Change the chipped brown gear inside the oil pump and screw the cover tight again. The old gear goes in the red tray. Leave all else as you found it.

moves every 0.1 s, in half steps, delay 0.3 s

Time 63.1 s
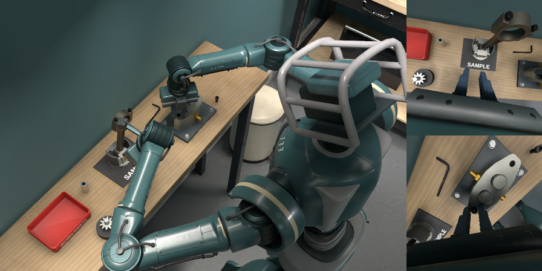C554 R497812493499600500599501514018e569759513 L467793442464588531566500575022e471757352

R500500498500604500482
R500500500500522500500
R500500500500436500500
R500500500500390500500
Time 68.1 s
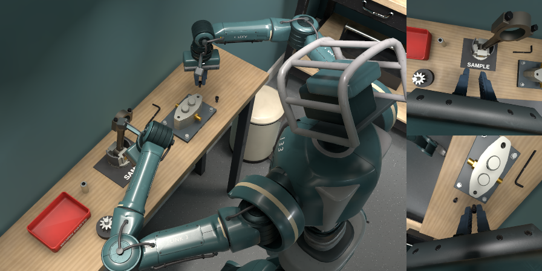C554 R514804523499600500400499495012e588750527 L467793442465588531566500575022e471757352

R506568509500598500500
R500572502500592500500
R498554498500558500500
R500536498
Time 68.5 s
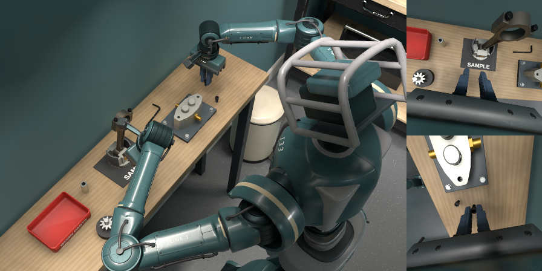C554 R519813530499600500422500563012e594754529 L467793442464588531566500575022e471757352

R500520500
R500512500500500500500
hold
R500504500
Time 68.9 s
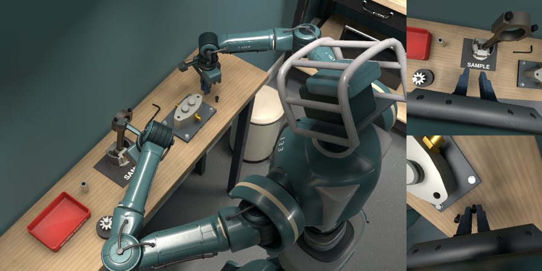C554 R519824530499600499449500586012e593760528 L467793442464588531566500575022e471757352

hold
hold
R500504500498500500510
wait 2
R500498500
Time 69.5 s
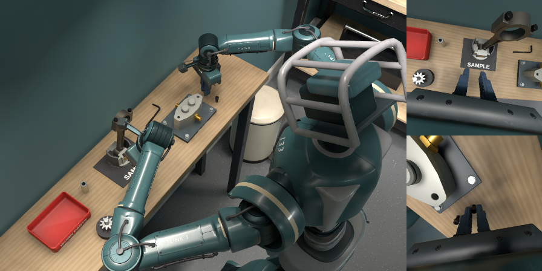C554 R519825530499600499449500586012e593761528 L467793442464588531566500575022e471757352

R500492500
R500482500
R498462502503514506500
R496440503508538515500
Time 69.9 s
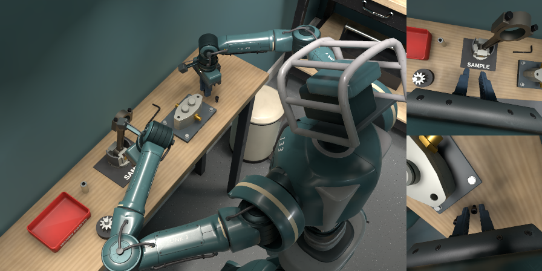C554 R519825530499600499449501586022e593761528 L467793442465588531566500575022e471757352

R494430501512556522500
R489432494510562527500
R480448477507562529516
R472468454503560532500
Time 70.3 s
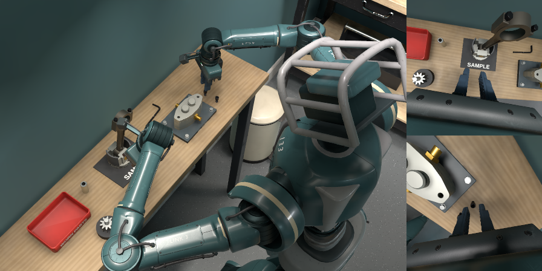C554 R518816531492600504465494594022e596758530 L467793442465588531566500575022e471757352

R463486435501560532529
R457496422499560533500
R454500416496560535526
R456500416494558539500
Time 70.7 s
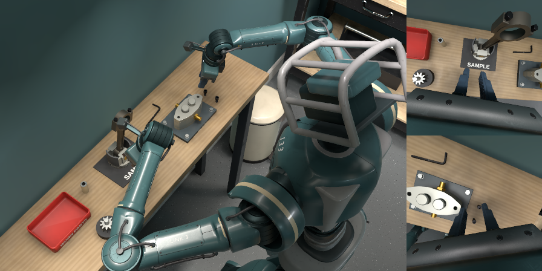C554 R514806524475596515512487599037e601755532 L467793442465588531566500575022e471757352

R467500436495544531500
R483500468497522517500
hold
hold
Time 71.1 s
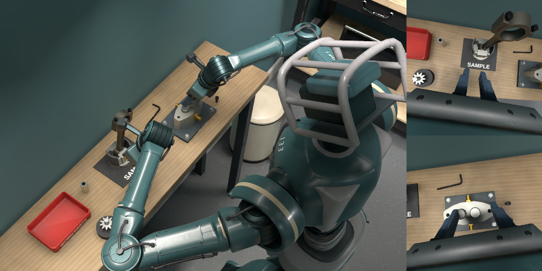C554 R504806506460588527553498585068e593759528 L467793442464588531566500575022e471757352

hold
hold
R502510502500500498500
R502522502499500496500
R502528500
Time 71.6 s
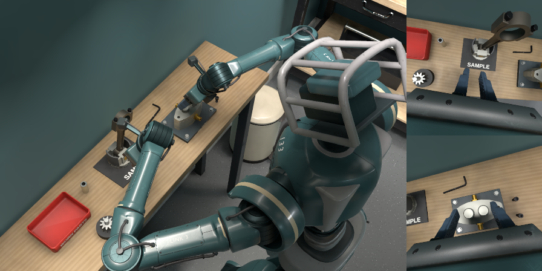C554 R503806504458586528558502582068e591761527 L467793442464588531566500575022e471757352

R500526498
R500518500
R500508500
R500502500
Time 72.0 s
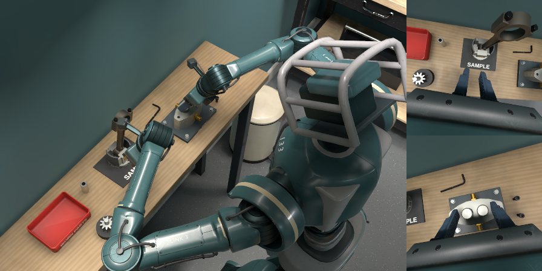C554 R503809505459587528558501582068e591762527 L467793442465588531566500575022e471757352

R500502500500500500460
R500502500500500500460
R500500500500500500460
R500500500500500500490
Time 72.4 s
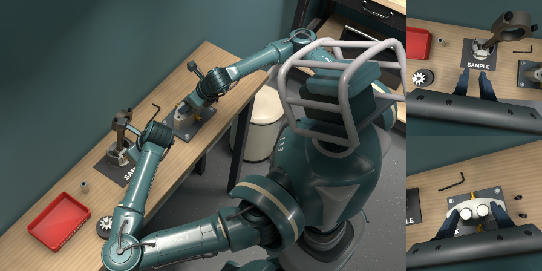C554 R503812505459587528558501582068e591763527 L467793442464588531566500575022e471757352

R500500500500500500490
R500500500500500500490
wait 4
R500494500
R500488500 L503502506500502500500
R500476500e498484502 L526508538502506500500e492500538
R502468500e501480504 L550514573502510500500
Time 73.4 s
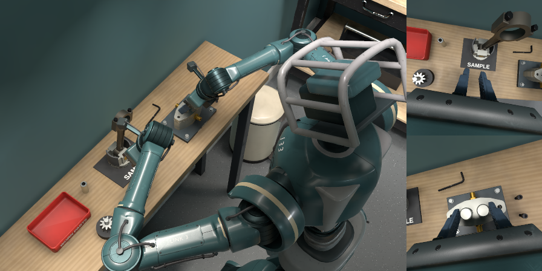C554 R503812505459587528558501582061e591764527 L467793442464588531566500575022e471757352

R503466504e501478504 L563516589500512502500
R508470513 L563516591500512502500
R528480538 L563516591502512502500
R551492567 L563518589502512502500
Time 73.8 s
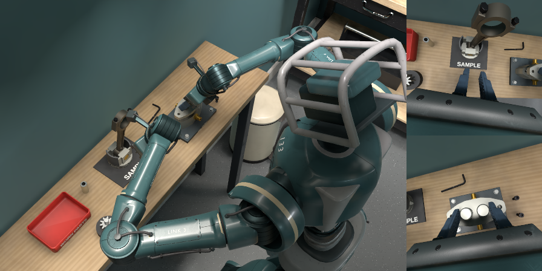C554 R504807505459587528557501582061e591761527 L474796452466588534570500571022e469758360

R564498581 L565518591502512502500
R564500583 L563516591502512502500
R562500583 L563516589504512501500
R562500581 L563516589504512501500
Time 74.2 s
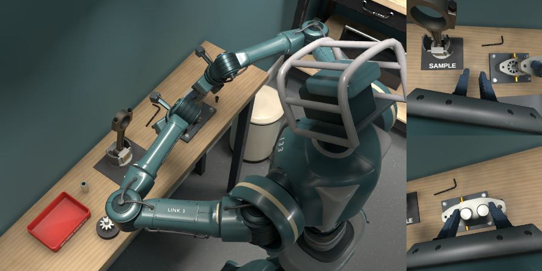C554 R511804515459587528558501582061e599758531 L487799471468587537576500565022e469762382

R564500583e582488505 L563518589503512504500
R566500582 L560516585503512504500
R564500583 L537508553502508502500
R559500576 L513502518
